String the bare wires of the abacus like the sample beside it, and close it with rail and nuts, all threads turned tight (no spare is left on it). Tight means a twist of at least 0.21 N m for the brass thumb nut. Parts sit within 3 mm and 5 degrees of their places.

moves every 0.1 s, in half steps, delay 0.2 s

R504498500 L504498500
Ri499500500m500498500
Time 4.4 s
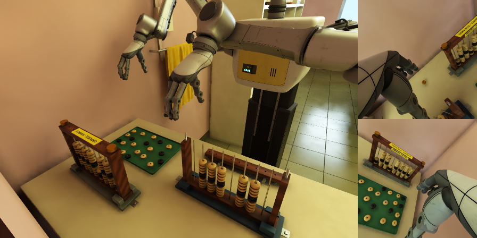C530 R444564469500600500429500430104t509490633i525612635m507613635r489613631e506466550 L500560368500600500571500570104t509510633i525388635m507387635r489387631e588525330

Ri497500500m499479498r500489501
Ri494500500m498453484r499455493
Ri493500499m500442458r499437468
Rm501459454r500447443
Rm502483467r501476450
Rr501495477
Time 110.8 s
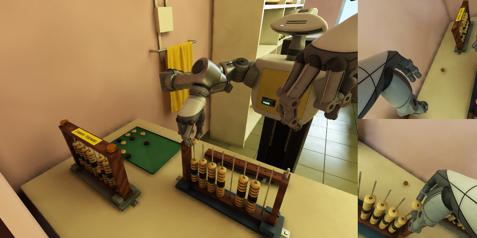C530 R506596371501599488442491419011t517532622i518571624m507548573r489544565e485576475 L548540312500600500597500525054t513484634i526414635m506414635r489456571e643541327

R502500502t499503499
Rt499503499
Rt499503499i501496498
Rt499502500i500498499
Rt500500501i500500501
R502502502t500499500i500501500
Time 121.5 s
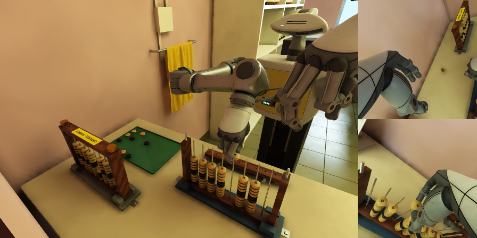C530 R534596352500600500442500419011t517532623i518570623m507548569r489546562e499568444 L548540312500600500597500525054t513484634i526414635m506414635r489456571e643541327

hold
Rt500504499i500497499
R500500504t500501500i500499500
Rt500499500i500501500
hold
R500500502t500499500i500501500
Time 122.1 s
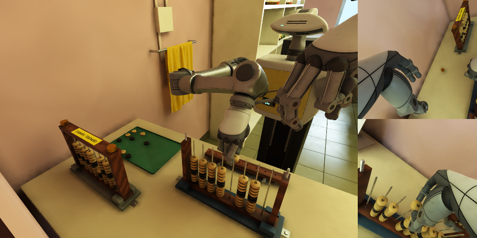C530 R533597352500600500442500419012t517532623i518570623m507548569r489546562e499569445 L548540312500600500597500525054t513484634i526414635m506414635r489456571e643541327

R502496502t500499500
R500476504t500497500i500503500
R495452510t499493500i499506500m500499503r500499503
R472444533m500499506r500499505
R449452559m500499508r500499506e468476557
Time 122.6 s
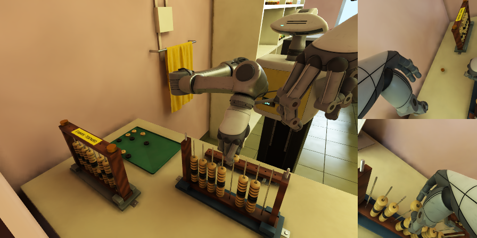C530 R533596352500600500442500419014t516530623i518572623m507548569r489546562e499568444 L548540312500600500597500525054t513484634i526414635m506414635r489456571e643541327

R429464579m500500506r500499505e457484580
R420476586t500500499m500500505r500499504e456492592
R418484588r500499503
R422486584
R431488575
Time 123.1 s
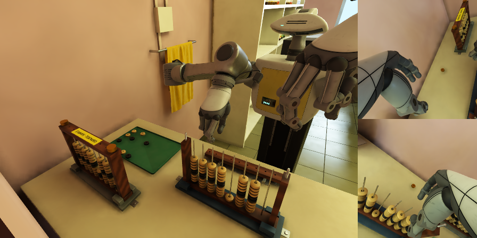C530 R520585366500600499442500419023t515524623i517577624m507547578r489544569e491562460 L548540312500600500597500525054t513484634i526414635m506414635r489456571e643541327

R445492560
R459498546
R466506538
R459520546
R449536557
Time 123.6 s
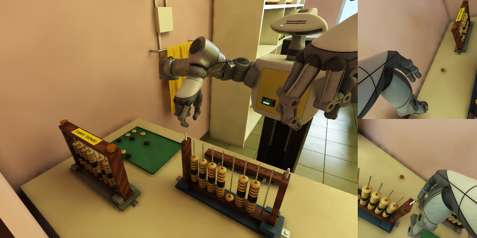C530 R504583383500600499442500419022t515524622i517577624m507547580r489543571e484563481 L548540312500600500597500525054t513484634i526414635m506414635r489456571e643541327

R438550568
R434558573
R431562575
R434564573e508522595
R436566571
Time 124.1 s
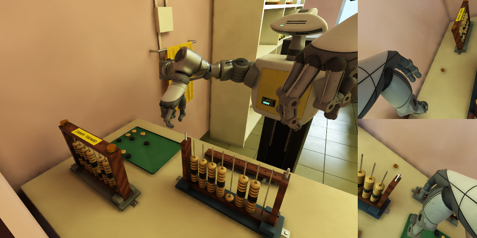C530 R488595399500600500442500419022t515524622i517577624m507547580r489543571e482571506 L547540312500600500597500525054t513484634i526414635m506414635r489456571e643541327

R436566571
R436566571
R436566571
R436566571
R434564571
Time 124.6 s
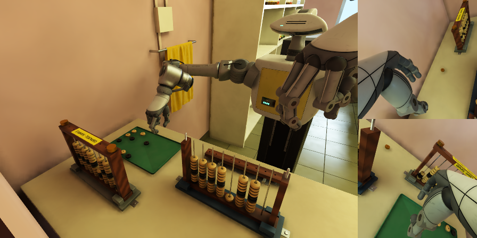C530 R473611416500600500442500419022t515524622i517577624m507547580r489543571e486575525 L547540312500600500597500525054t513484634i526414635m506414635r489456571e643541327

R434564571
R436566569
R445570562
R454570551e508510523
R475562529
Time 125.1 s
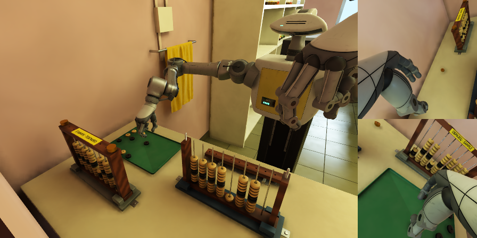C530 R455628434501600500442500419022t515524622i517577624m507547580r489543571e492576541 L547540312500600500597500525054t513484634i526414635m506414635r489456571e643541327

R493546511
R502526500
hold
hold
hold
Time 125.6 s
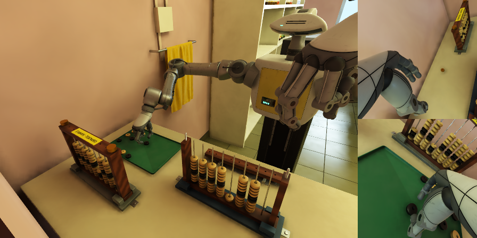C530 R449642441501600500442500419022t515524622i517577624m507547580r489543571e493579545 L547540312500600500597500525054t513484634i526414635m506414635r489456571e643541327

hold
hold
R504496498
R504496496
hold
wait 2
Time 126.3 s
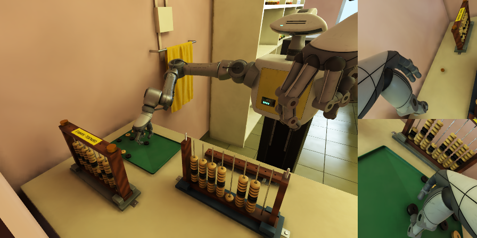C530 R449642440500600500442500419022t515524622i517577624m507547580r489543571e493579545 L547540312500600500597500525054t513484634i526414635m506414635r489456571e643541327

R504516502t500502500i500497500
R506532505t501504500i501495500
R504528504t501504500
R502510502t501504500i501495500
Rt500504500i500496500
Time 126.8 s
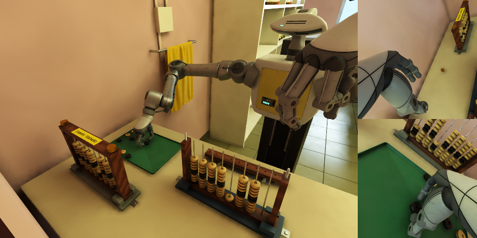C530 R449646441500600500442500419018t516526622i518574624m507547580r489543571e493581545 L547540312500600500597500525054t513484634i526414635m506414635r489456571e643541327

Rt501504500i500496500
Rt500504500i500496500
Rt499500500i500499500
Rt500502499i501497499m500500499r500500499
Rt500504499i501496499m500500496r500500497
